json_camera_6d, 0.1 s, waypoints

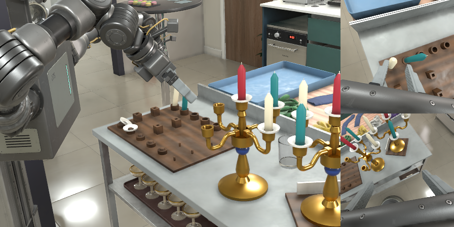R 23 -61 1085, 62 57 54, 36 41 -84, 110. L 14 -201 2238, 52 79 32, 3 35 -94, 38. Camera 889, -7 -92 -39
{"right": {"position": [0.023, -0.061, 1.085], "rotation": [0.702, -0.711, -0.047, 0.358, 0.409, -0.840], "gripper": 0.110}, "left": {"position": [0.014, -0.201, 2.238], "rotation": [0.851, -0.502, -0.158, 0.034, 0.352, -0.936], "gripper": 0.038}}

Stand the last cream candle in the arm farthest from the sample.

{"right": {"position": [0.023, -0.061, 1.085], "rotation": [0.702, -0.711, -0.047, 0.358, 0.409, -0.839], "gripper": 0.110}, "left": {"position": [0.017, -0.191, 2.248], "rotation": [0.849, -0.504, -0.157, 0.040, 0.358, -0.933], "gripper": 0.038}}
